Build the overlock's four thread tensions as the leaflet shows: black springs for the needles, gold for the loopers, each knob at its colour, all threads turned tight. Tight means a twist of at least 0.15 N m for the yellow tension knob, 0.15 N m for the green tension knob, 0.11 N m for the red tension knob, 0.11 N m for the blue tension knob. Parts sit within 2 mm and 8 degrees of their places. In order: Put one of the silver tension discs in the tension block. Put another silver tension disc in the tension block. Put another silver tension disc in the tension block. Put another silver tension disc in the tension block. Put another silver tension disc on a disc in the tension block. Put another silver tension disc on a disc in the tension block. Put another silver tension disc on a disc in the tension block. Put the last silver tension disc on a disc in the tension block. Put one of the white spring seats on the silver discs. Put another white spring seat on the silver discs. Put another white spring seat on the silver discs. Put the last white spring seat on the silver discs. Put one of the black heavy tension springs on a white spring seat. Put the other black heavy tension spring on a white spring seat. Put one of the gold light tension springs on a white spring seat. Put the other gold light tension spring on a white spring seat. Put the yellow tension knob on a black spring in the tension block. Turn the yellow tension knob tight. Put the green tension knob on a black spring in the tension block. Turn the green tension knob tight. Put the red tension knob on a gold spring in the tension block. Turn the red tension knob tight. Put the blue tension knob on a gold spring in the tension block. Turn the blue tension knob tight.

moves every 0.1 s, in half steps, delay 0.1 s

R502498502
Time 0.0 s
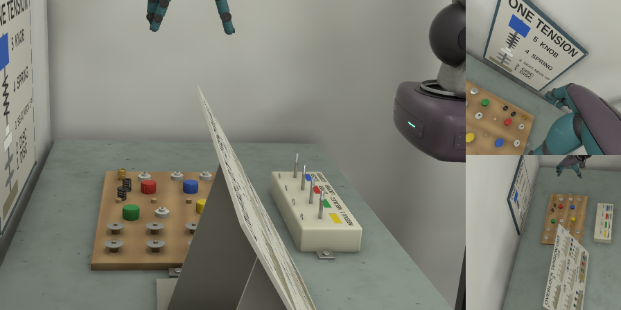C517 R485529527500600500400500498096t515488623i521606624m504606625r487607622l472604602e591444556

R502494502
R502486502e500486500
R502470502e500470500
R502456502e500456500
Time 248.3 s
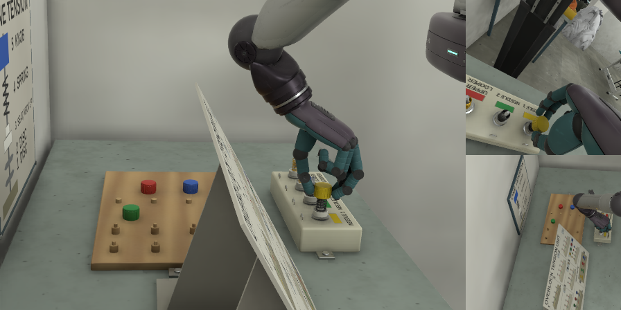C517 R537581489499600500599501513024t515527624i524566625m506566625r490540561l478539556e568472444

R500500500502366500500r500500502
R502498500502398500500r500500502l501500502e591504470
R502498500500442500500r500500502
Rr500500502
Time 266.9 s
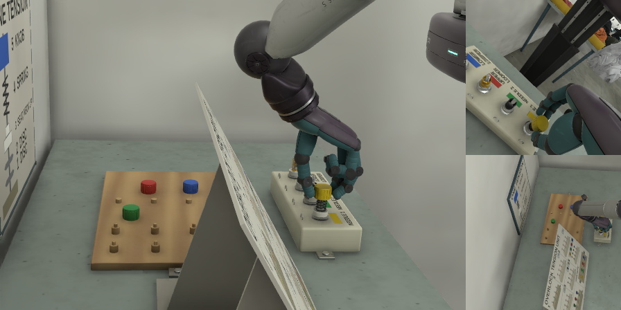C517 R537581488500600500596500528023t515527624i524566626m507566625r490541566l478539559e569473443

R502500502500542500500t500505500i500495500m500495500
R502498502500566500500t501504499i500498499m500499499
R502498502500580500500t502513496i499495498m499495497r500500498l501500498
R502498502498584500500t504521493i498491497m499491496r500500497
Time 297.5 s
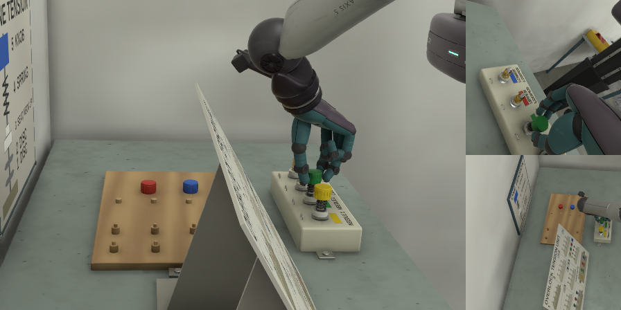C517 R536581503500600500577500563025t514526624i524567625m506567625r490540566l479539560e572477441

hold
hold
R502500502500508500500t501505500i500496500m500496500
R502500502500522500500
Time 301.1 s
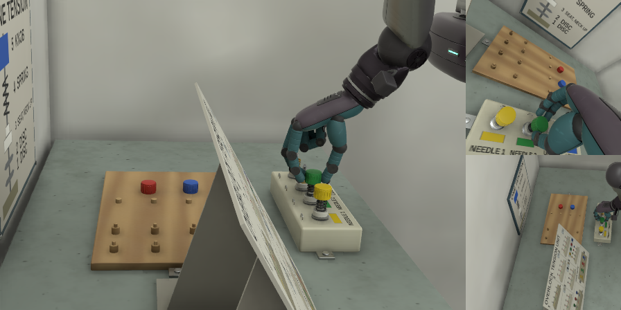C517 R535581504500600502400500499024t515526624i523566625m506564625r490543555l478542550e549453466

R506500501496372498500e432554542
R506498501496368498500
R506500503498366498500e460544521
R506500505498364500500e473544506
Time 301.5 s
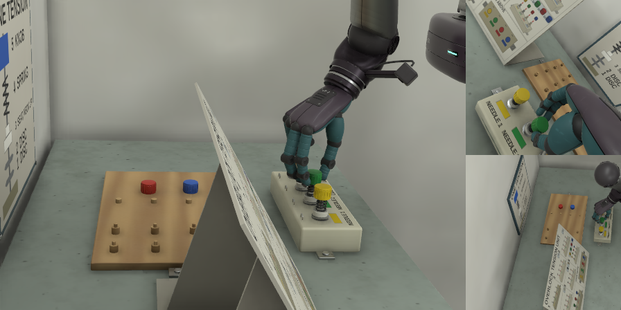C517 R535581503500600501424500435024t515526624i523567625m506565625r490543555l478542550e541460471

R506500505498364500500
R503498506498364498500e500542476
R502498504500366498500m500501500r500499502l500499501
R502500504500366498500r500498504l500498504
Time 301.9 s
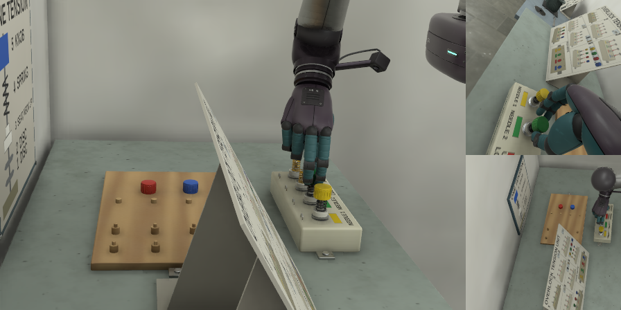C517 R536581503500600500507500400024t515526624i523567625m506565625r490543556l478542551e539469469

R502500504500364500500m500502500r500499503l501497504e528534452
R502500504500364500500l501499505
R502500502500366500500r500500502e554530432
R500500500500366500500l500500503
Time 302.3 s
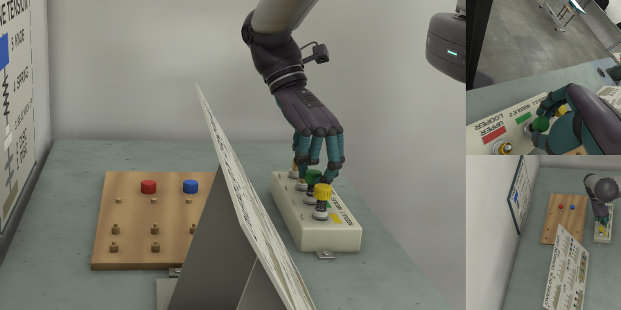C517 R536581504499600500572500431025t515526624i523567625m506567625r490542559l478539556e543473462

R500498502500366500500r500500502
R500498502502366500500r500500502l500500502
R502498502502366500500e601516428
R502500500502366500500r499500502
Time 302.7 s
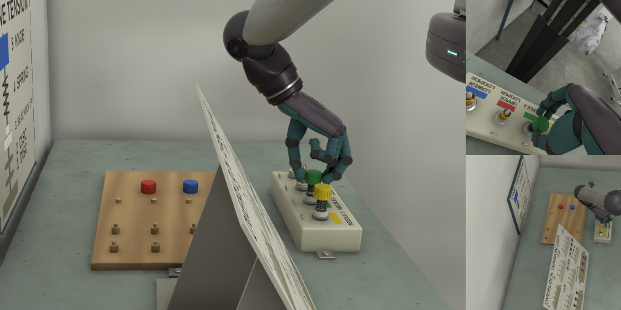C517 R536581504500600500600500507025t515527624i523567625m506567625r490542562l478539558e555476450

R502500500502386500500r499500502l501500501
R502500500500430500500r500500502
hold
Rr500499501
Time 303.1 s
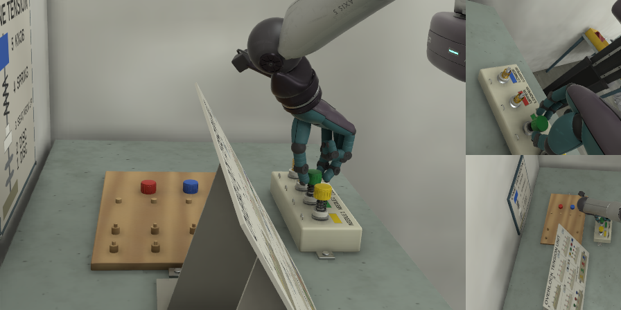C517 R536581503500600500578500563025t515526624i523567625m506567625r490542564l479539560e572477441

Rr500499501
hold
R502500500502504500500t500505500i501495500m500496501r500499501
R502500502500510500500
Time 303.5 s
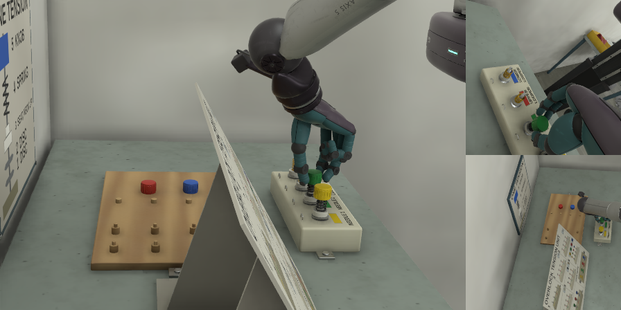C517 R536581503500600500577500563025t515527624i523566625m506567625r490541565l479539560e572477441

R500500502500536500500i500495500m500496500
R502498502500576500500i499498499m500499499
R502500502500610500500t502510497i499496498m500496498r500501498l500500498
R502500502500628500500t503516495i499493497m500494497r500500497e402498560
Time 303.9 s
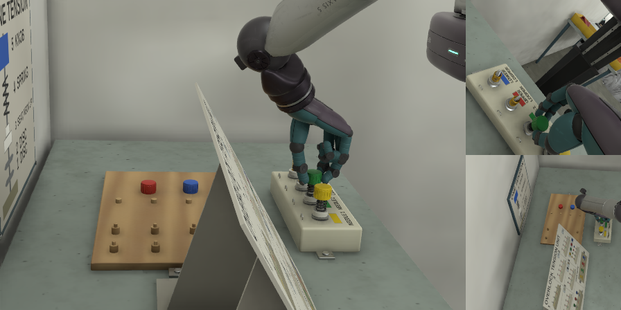C517 R536581503500600501596500529018t514530624i524563625m506563625r490540566l479539559e563477445

R502498502498634500500t503518494i499491497m500493497r500500497l501500497
R502498502498634500500t503519494i498490497m500492497r500500497
R504498502498634500500t504521493i498489497m500491497r500500497l501501498e426480570
R504498502500634500500r500500497l500500498
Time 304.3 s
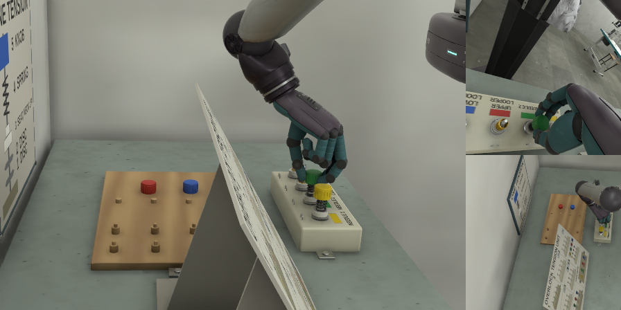C517 R535581503500600500586500450015t514531624i524562625m506562625r490540562l479540556e547475457

R504498502500636502500r500500497l500500498e451476560
R504498502500636502500l500500498
R504498502498636502500r500501497l500501498e467470551
R502498502498634500500
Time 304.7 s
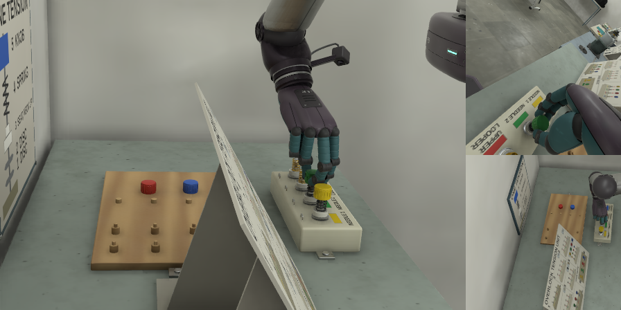C517 R536581503500600501530500405015t514531624i525561625m506561625r490540559l479540554e540472465

R502498502500634500500e489466535
R502498500500634500500r500501499l500501498
R504498500500636502500e511462507
R504498500500636502500
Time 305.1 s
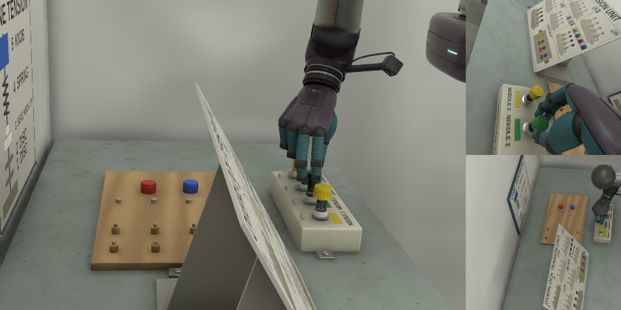C517 R535581503501600500450500413015t514530624i525561625m506561625r490541557l478541552e537465472

R502498500502634500500t504522492m500493497r499501499e544456474
R502498502502630500500
R502498502502628500500
R502498502502626502500
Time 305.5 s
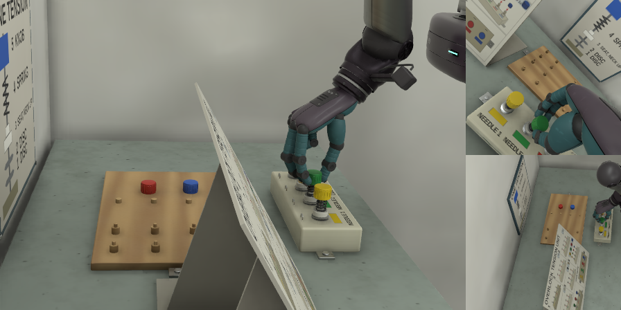C517 R535581504500600500401500487015t515530624i525561625m507560625r490542556l478542551e546456468

R504498500500616500500e591452448
R504498498500578500500
hold
R502500500500510500500
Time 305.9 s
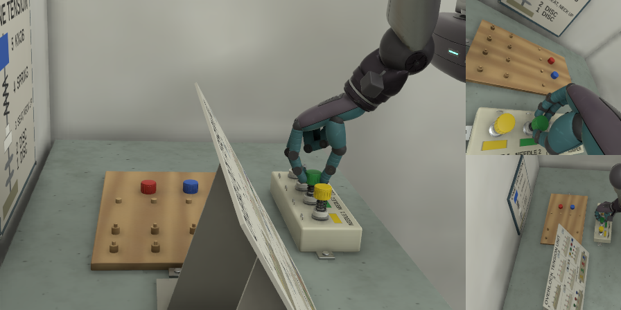C517 R536581504500600500408500539015t514531624i525561625m506561625r490542556l478542551e557450461

hold
hold
R502498502500492500500t504515496i498493498m499495498r500501500
R502498502500478500500t501504499i499498499m500498499r500501500
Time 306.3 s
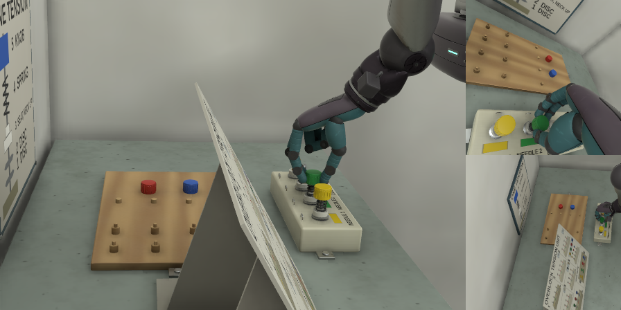C517 R536581503500600500408500539015t514531624i525561625m506561625r490542556l478542551e557450461

R500498502502444500500t500499500i500501500m500501500r500499500
R500500502502410500500t500497500i500503500m501504500r500499500
R500500500500386500500t499497500i500504500m500504500
R504500500498376498500m500503500e423550550
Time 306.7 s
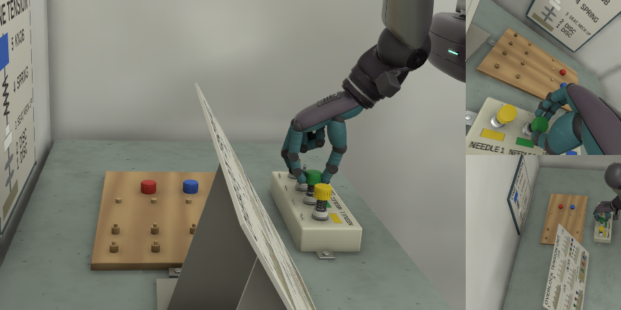C517 R535581503499600501400499503022t515527624i524564625m507564625r490542556l478542551e552453464

R506500503496372498500
R506498503498368498500t499501499e453548530
R506498505498366498500
R506498505498364500500t500501500m500501500r500500502l500499501e480544498
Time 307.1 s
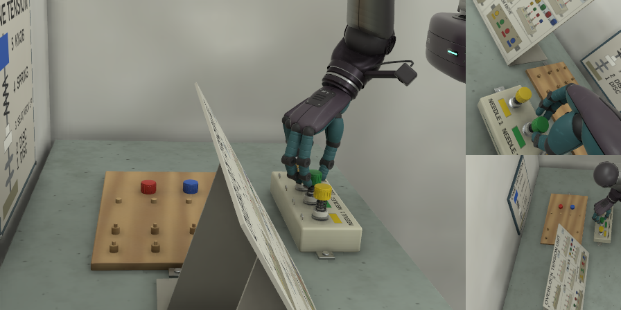C517 R535581503500600501435500424025t514526624i525566625m506566625r490542556l478542551e539463472

R504500504498364500500
R502500504500364498500l500500501e504542474
R502500504500364498500i500501500r500500502l501500501
R502498504500364498500l501500502e524536454
